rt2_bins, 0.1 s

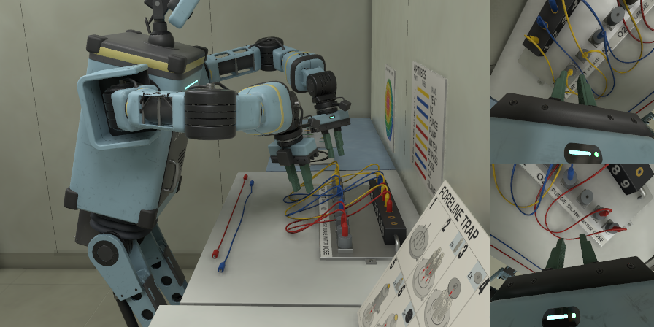R 431 -183 140, 22 10 -97, 82 -56 12, 28. L 524 129 143, 19 -16 -97, -89 -44 -10, 21. Base. Camera 461 -1527 570, -12 96 -26, 99 11 -5

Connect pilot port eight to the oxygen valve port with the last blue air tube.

0 115 116 127 110 136 135 189 109 137 127 147 135 123 206 128 128 128
